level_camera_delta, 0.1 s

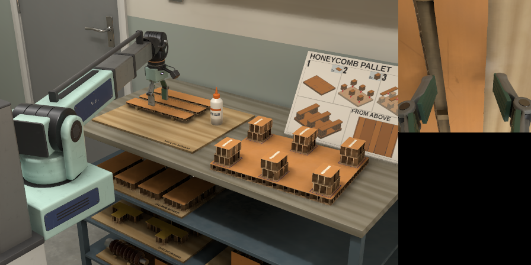R -170 780 2028, 0 100 0, -61 0 -80, 64. Camera 843, -1 41 91, 100 2 0

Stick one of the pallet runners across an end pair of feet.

R501507501500500500500
